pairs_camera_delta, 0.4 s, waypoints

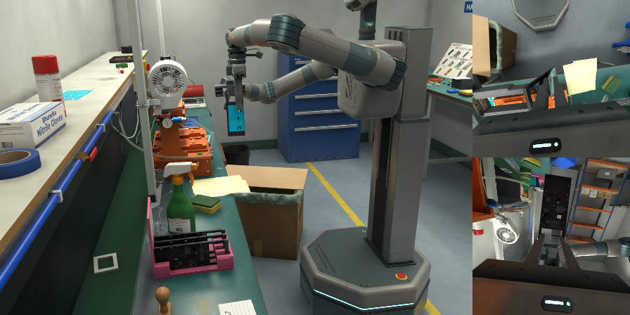R -9 -251 1711, 13 29 -95, 99 -8 11, 35. L 11 -204 1677, 3 94 33, 12 32 -94, 12. Base. Camera 632, -3 -94 -33

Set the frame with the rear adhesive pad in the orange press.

R: position x=+0 y=+0 z=-1 rotation rx=+0.0 ry=+0.0 rz=+0.0 grip=+7 | L: position x=+0 y=-3 z=-2 rotation rx=+0.1 ry=+0.0 rz=+0.1 grip=+1
